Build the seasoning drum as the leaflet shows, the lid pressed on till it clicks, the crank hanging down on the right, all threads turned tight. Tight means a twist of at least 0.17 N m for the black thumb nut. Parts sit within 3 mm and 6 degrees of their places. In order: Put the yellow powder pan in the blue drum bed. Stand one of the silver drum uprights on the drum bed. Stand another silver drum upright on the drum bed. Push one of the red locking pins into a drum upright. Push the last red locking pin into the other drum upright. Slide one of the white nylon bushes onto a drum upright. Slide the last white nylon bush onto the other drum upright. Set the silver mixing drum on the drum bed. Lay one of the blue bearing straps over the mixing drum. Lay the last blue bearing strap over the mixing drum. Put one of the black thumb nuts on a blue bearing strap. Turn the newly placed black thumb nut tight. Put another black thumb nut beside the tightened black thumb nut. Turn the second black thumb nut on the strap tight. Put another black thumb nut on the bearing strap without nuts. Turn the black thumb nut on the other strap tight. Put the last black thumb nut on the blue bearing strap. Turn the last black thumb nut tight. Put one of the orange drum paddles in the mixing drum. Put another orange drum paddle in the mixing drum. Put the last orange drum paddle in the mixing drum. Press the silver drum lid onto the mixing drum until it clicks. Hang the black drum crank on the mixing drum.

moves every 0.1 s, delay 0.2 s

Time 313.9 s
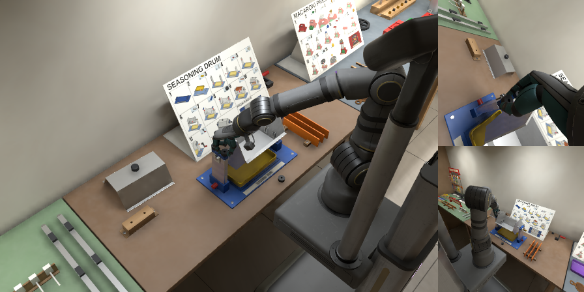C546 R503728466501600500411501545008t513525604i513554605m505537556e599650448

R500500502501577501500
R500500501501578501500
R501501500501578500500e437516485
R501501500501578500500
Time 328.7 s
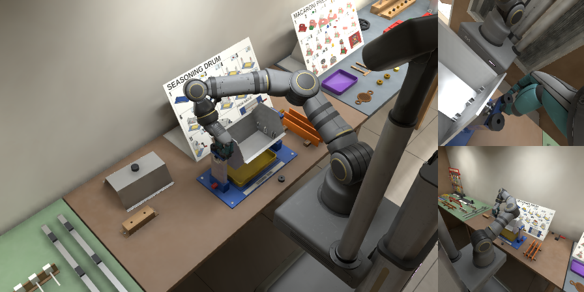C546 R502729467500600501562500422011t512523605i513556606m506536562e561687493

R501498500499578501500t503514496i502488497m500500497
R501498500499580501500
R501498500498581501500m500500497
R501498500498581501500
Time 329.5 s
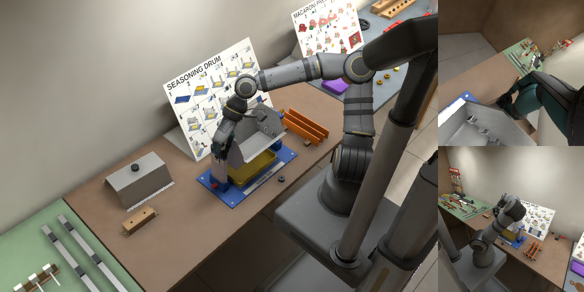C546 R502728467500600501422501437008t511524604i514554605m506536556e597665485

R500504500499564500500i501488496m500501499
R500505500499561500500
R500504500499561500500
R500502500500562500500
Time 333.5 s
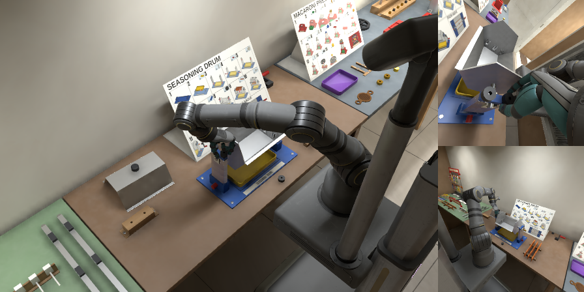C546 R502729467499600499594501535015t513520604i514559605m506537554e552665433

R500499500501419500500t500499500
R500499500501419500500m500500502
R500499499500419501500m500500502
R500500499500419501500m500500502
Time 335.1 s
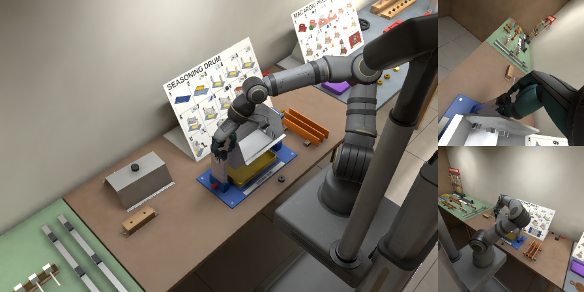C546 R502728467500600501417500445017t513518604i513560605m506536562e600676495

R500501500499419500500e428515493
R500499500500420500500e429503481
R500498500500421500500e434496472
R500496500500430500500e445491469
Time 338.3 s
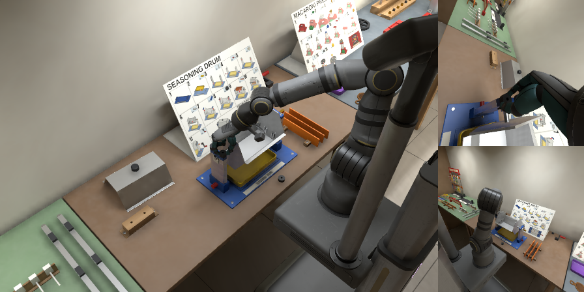C546 R502728466499600501400499505008t514525604i513555605m506537554e601652458

R499501501500565501500
R499500501501571501500
R499500501501576501500
R499500501502579501500
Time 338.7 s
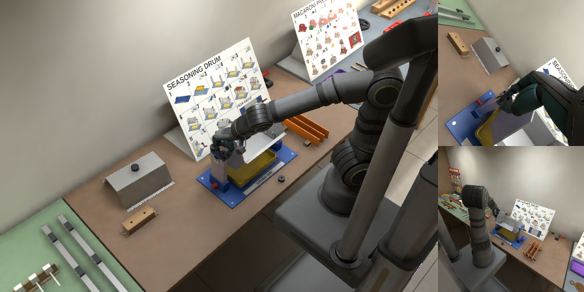C546 R502729466500600499423501564008t514525604i513555605m506538553e596650446

R500500501502573500500t503513496
R500500500501563500500e447512489
R500500500501545500500
hold
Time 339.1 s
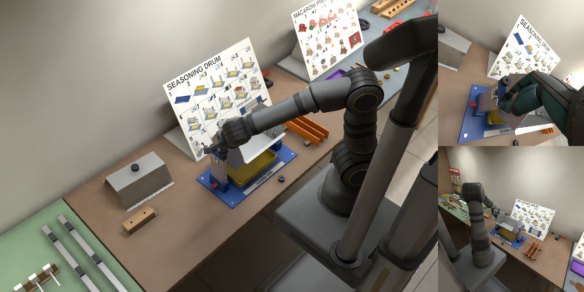C546 R502729466499600499492500600008t515525604i513554605m506538553e580651442

R500500500501512499500
hold
hold
Rt503511497i502489497
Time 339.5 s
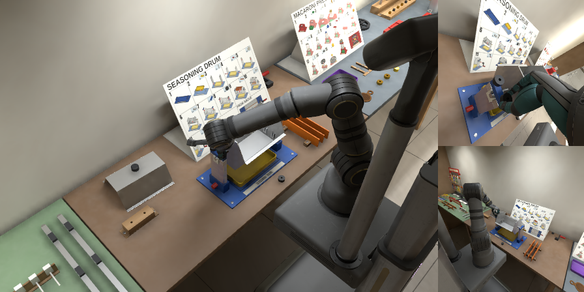C546 R502729466499600501530500596008t515525604i513555605m506538553e571654440

Rt503513496i502487496
R500500502499504500500t503520493i503480493
R500501503499513500500t504530486i506471486
R501502504499522500500t504531485i506470485
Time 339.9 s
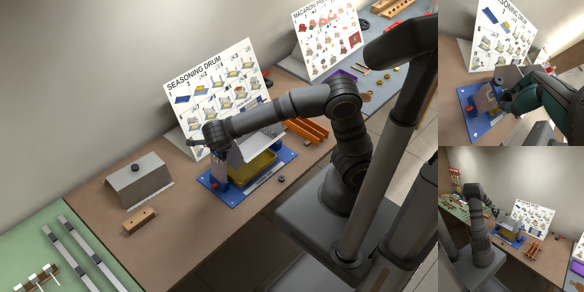C546 R502729466500600501531499595009t516525604i513555605m506538553e570654440

R500502504499530500500t504532485i507470485
R500501503499534500500t503531485
R499501503500537500500
R499501503500538500500
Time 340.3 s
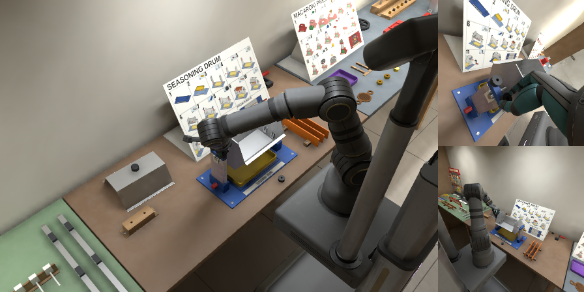C546 R502729466500600500547500588007t517526604i513554605m506538553e566655440

R500502503500538500500
R500502503500538500500
R500502503499538500500
R500501503499538500500
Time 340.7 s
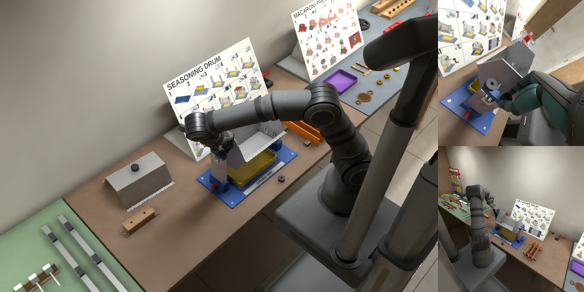C546 R502729467500600500577500564007t517526604i513554605m506538553e559659440

R500501503499538500500
R500501503500538500500
R501501502500538499500
R501501502500538499500
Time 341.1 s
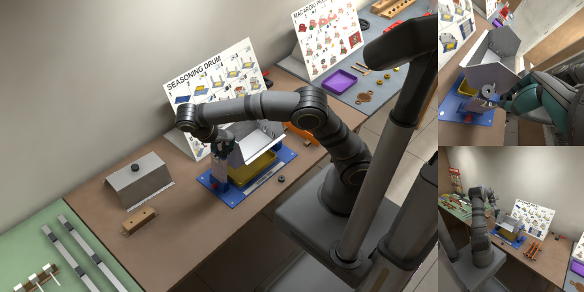C546 R502729467499600500596501529007t517526604i513554605m506538553e553663442

R501502502499538499500e490510504
R501501502499533500500e491509496
R500501502500523500500
hold
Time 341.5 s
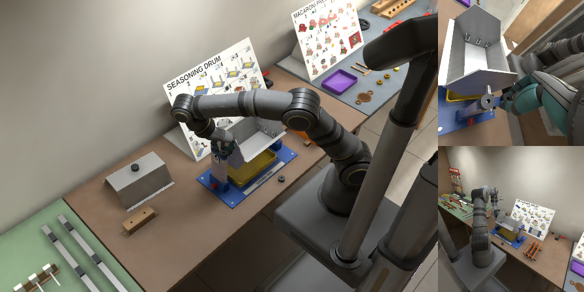C546 R502729467500600500599500490007t515526604i513554605m506538553e549666444

hold
hold
hold
hold
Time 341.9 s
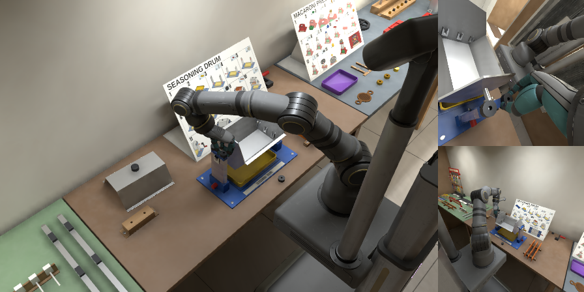C546 R502729467500600500596500471007t513526604i513554605m506538553e547668443

R501500502t506523491i504477491
Rt502507498i501493498
R501499502t500499500i499500500
Rt500499500i499501500
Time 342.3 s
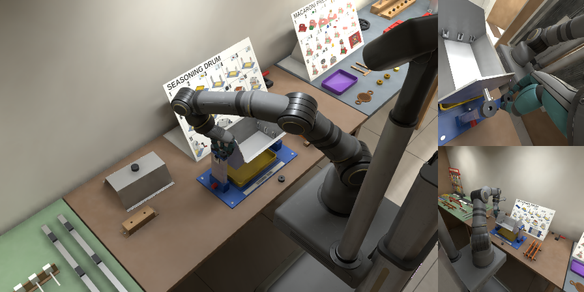C546 R502729467500600500596500470007t513526604i513554605m506538553e547668443

Rt500499500i499501500
Rt501498500i500502500
Rt501493500i499506500m500500502
Rt501493500m500499505
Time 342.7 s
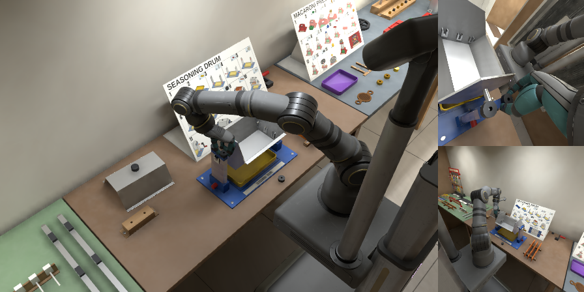C546 R502729467500600500595500470011t512524604i513557606m506538553e547668443

Rt500496500i500503500m500498506
R500500500499499501500i500499500m499499506
R500501499499497501500t500501500m499500504
R500502499500491501500m500501503
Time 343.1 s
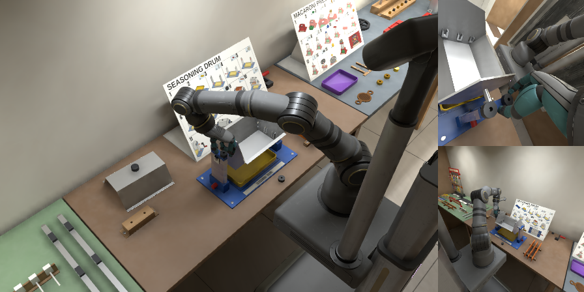C546 R502729467500600500595500470019t513517604i512562606m506536557e547668443

R501501499500482500500
R501501500500468500500
R501500500500451500500
R501499500500436500500
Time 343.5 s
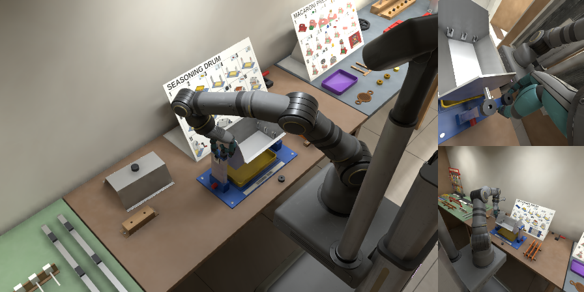C546 R502729467499600500597501477018t513518604i512561606m505537562e548668442

R501499500501426500500
R500499501501422500500
R500499501501420500500
R500499501501420500500
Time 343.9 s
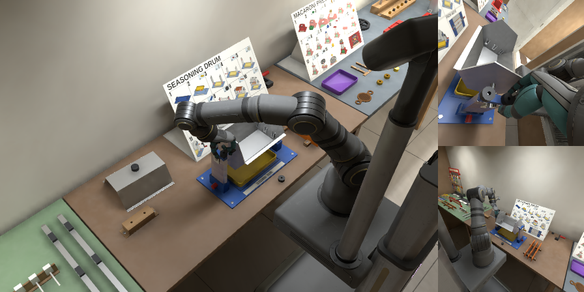C546 R502729467499600499594501534018t513518604i512560606m506537562e553663438

R500499500501419500500
R500499500501419501500
R500499500501419501500
R501499500500420501500
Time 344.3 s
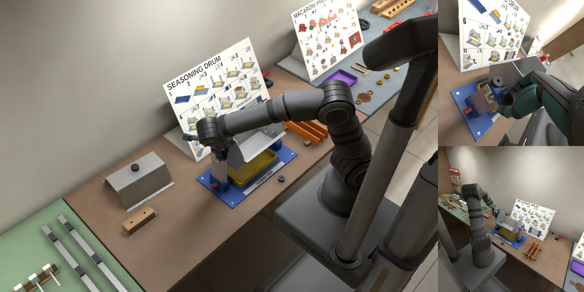C546 R502729467500600499537501593018t513518604i512560606m506537562e569655438

R501500500500420501500
R502500500500423501500e553499524
R501499500501427501500
R500499500501432501500
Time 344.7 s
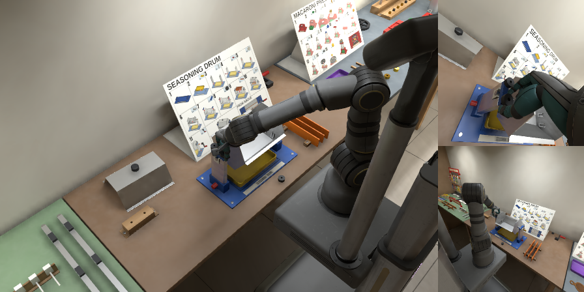C546 R502729467500600499454501589018t513518604i512560606m506537562e588650444

R499499502501441502500e520507538
R499498503500450502500
R500500503500465501500
hold
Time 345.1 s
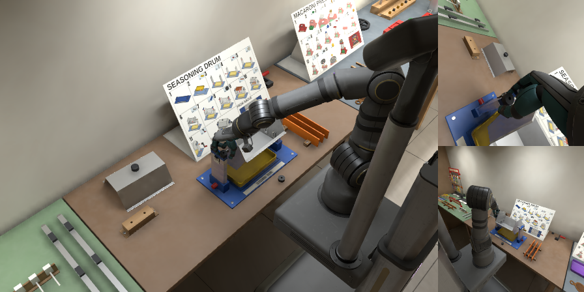C546 R503729466501600500406501534018t513518604i512560606m506537562e599651452

R500501501500491500500
hold
hold
hold
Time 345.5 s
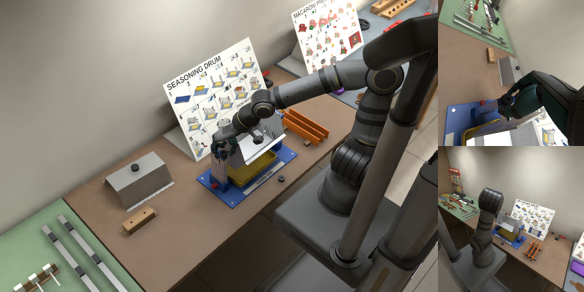C546 R502729467500600500400500505018t513518604i512560606m506537562e601653462

hold
R500500501500501500500t500504500i500494500
R500500501500502499500t500505500
R500500501500504499500i501493500
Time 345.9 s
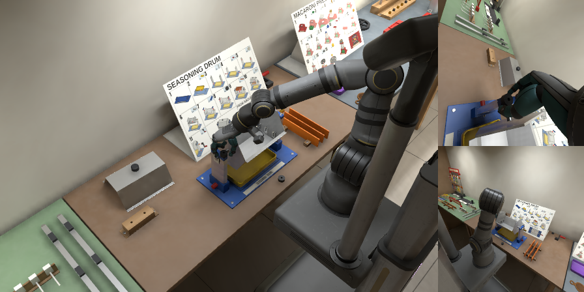C546 R502729467499600500400499504018t513518604i512560606m506537562e601653462

R500500501500506499500t500504500i501493500
R500500501500510500500t500500499i500497499
R501500500500515500500t501512496i502486495m500500499
R501500500500522500500t502525491i504475489m500500497
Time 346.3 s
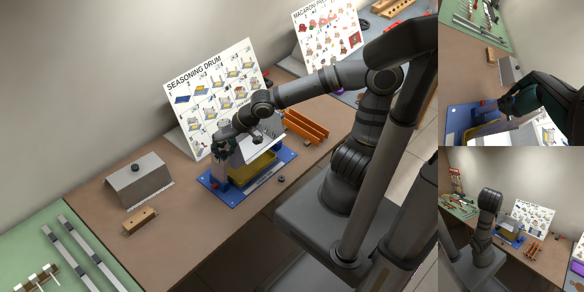C546 R502729467500600500400500507011t513522605i513554606m506537562e601653461

R500500500500529500500t504532486i506469483
R500500500500534500500m500500497
R500500500500536500500t506531486i505469483m500500497
R500500501500537500500t508531486
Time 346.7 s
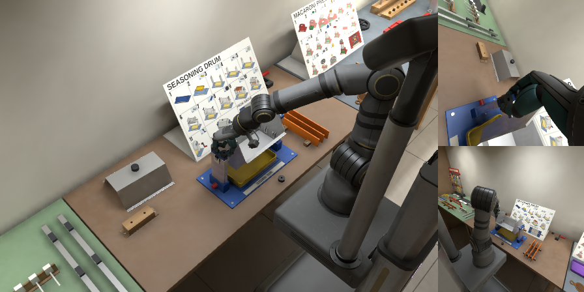C546 R502729467500600500404500527008t511524604i514552605m506537560e600651454

R500499501500538500500t510531486m500500497
R500499501500539501500t513531486
R500499501500538501500
R500499501501531501500t517531486i505472485m500500498
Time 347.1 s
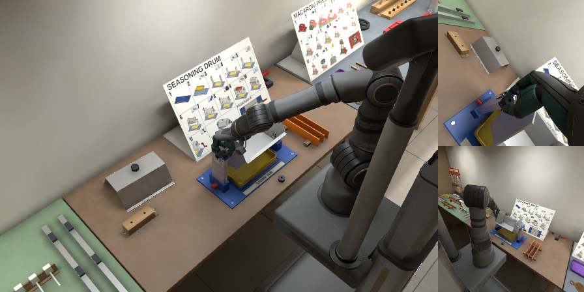C546 R502729466501600500420501561007t504525603i514551605m506537557e596650447

R500499501500524500500
R501499501500517500500t519532485m500501498
R501499501500515500500
R501499501500513500500
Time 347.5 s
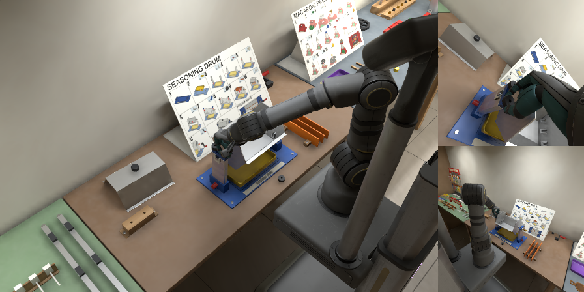C546 R502729466500600500446500584007t503524603i514550605m506537554e590650445

R501499501500499500500t521532484
hold
hold
Rt521533484
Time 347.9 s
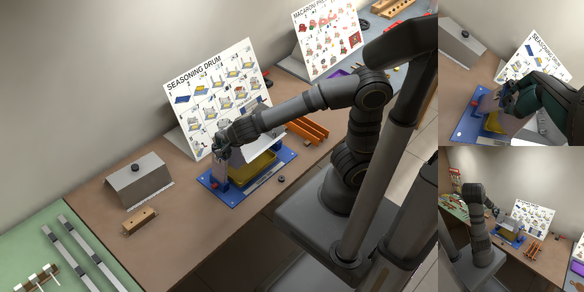C546 R502729466500600500457500590007t503525603i514550605m506538553e588650444

hold
Rt519533485i504473486
Rt510516496i501486495
R500498501t499500500i500499500
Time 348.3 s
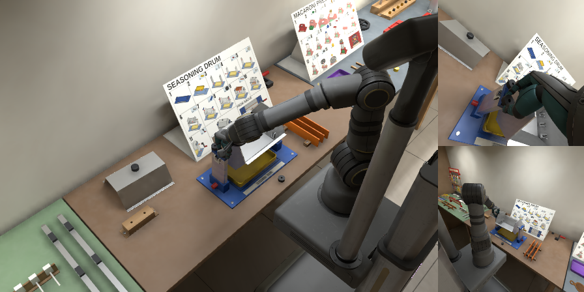C546 R502729467500600500451500587008t506524604i514551605m506538553e589650444

Rt499499500i500501500
Rt500499500i500501500
Rt501498499i500501499
Rt501497499i500502499
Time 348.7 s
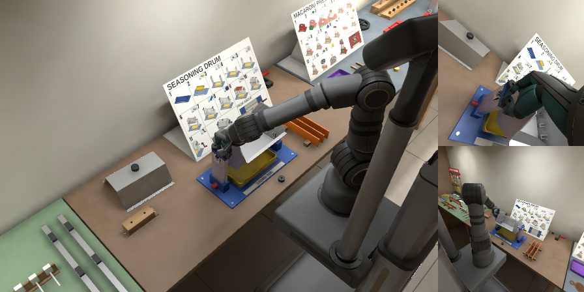C546 R502729467500600500452500587011t504522604i515552606m506538553e589650444

Rt504494500i499507499m500499504
Rt506496501i499508500m500498506
Rt506498501i499506500m500499506
Rt504501501i499502501m500500505
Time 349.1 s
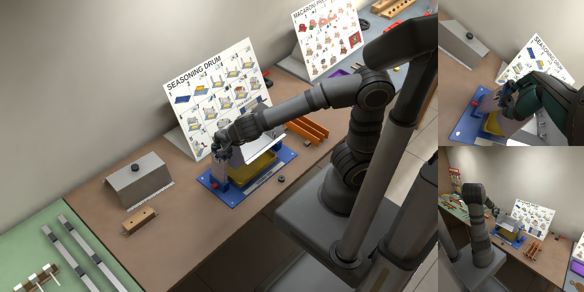C546 R502729467500600500452500588015t506519603i514556605m506538554e589650444

hold
Rm500500502
Ri499501500
Rt501500500m499500501
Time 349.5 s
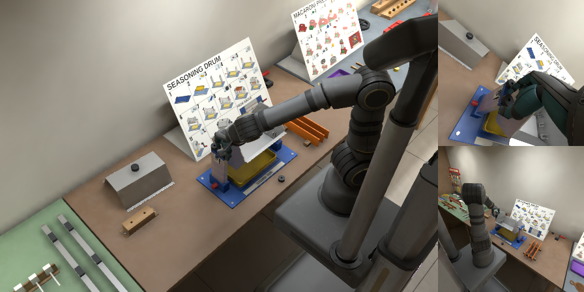C546 R502729466500600500452500588018t512518604i513561605m506537561e589650444

hold
Rm500500501
hold
hold
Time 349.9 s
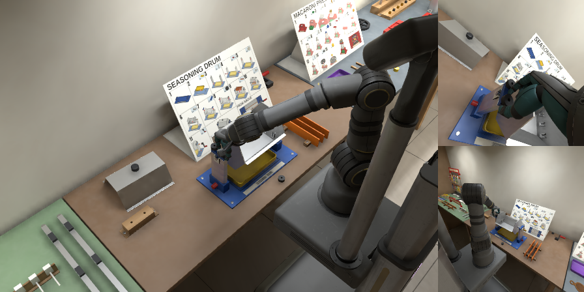C546 R502729467500600500452500588018t512518604i512561605m505536562e589650444

hold
hold
hold
hold
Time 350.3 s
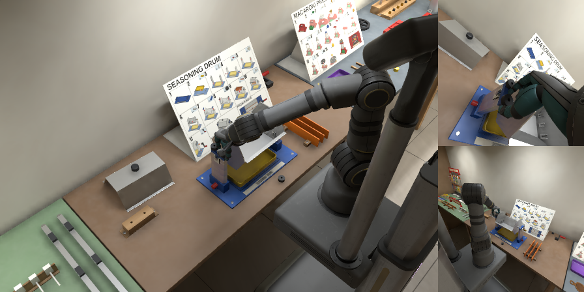C546 R502729467500600500452500588018t513518604i512561605m505536562e589650444

Ri500500499
hold
hold
Ri500500501
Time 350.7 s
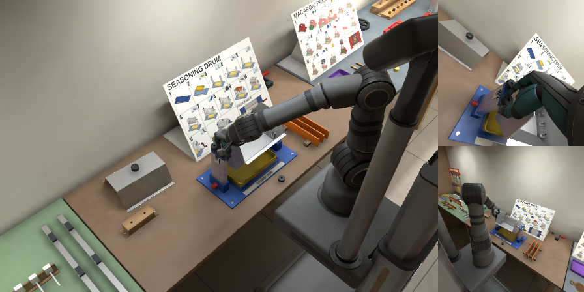C546 R502729467500600500452500588018t513518604i512561605m505536562e589650444

hold
hold
hold
hold
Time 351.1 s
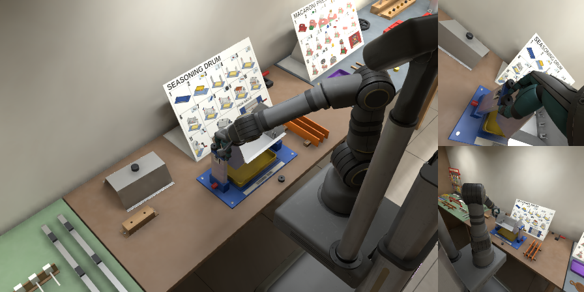C546 R502729467500600500452500588018t513518604i512561605m505536563e589650444

hold
hold
hold
hold
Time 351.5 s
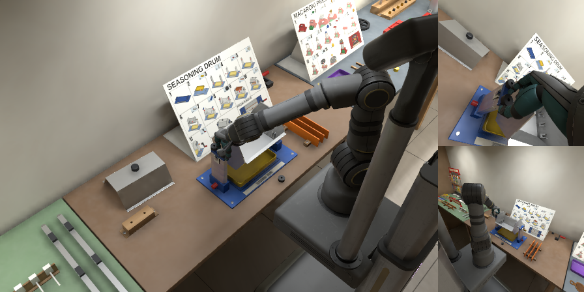C546 R502729467500600500452500588018t513518604i512561606m505536563e589650444

hold
hold
hold
hold
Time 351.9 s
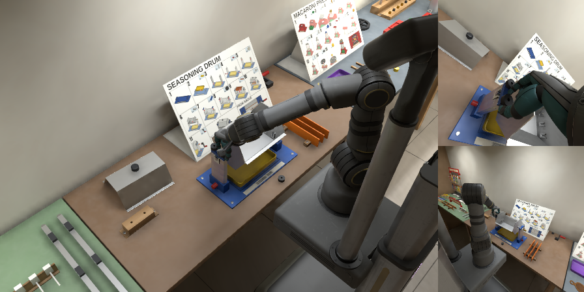C546 R502729467500600500452500588018t513518604i512561606m505536563e589650444

hold
R501489500
R502479498
R508468488500498500500
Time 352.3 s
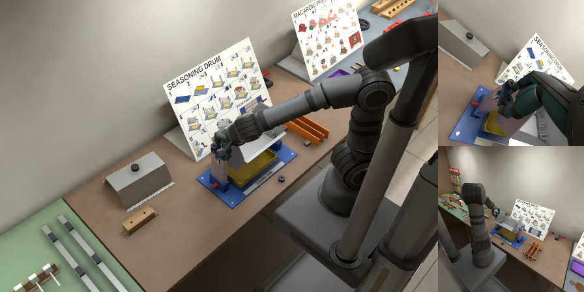C546 R502729467500600500452500588018t513518604i512561606m505536563e589650444

R514466475500497500500
R518476458500495500500
R519490446500495500500
R514507442500494499500
